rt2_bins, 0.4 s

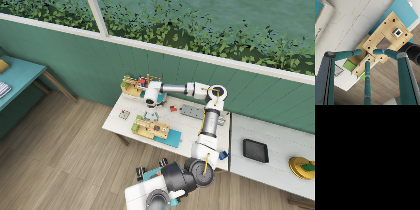R 457 -112 205, -1 2 -100, -90 43 2, 36, tips 0 -25 199, 20 12 199, -21 12 199. Base. Camera 57 -27 1100, 48 -16 -86, -31 -95 0

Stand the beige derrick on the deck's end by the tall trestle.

0 125 54 128 128 127 177 209 128 128 129 130 129 129 127 129 129 128 128 128
